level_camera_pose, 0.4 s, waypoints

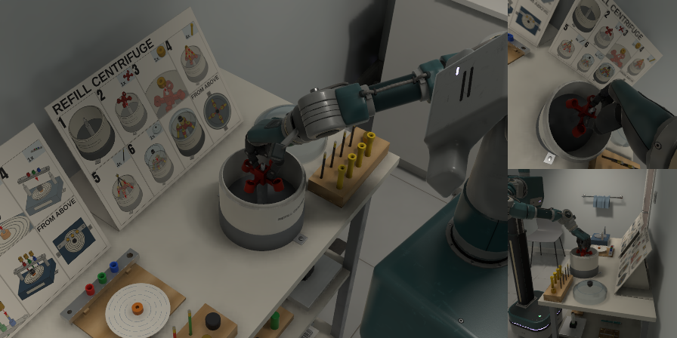R 29 1020 938, -2 100 -1, -79 -1 62, 9, tips 16 30 124, 15 63 125, 7 45 63, -10 43 56, -22 42 51. Base. Camera 1169, 1 74 68, 100 -1 0
R507755485498600499421499562009t500500500i500500500m500500500r500500500l500500500 B500500500

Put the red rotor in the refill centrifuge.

R508752485498600499421499562013t500497500i500503500l501500500
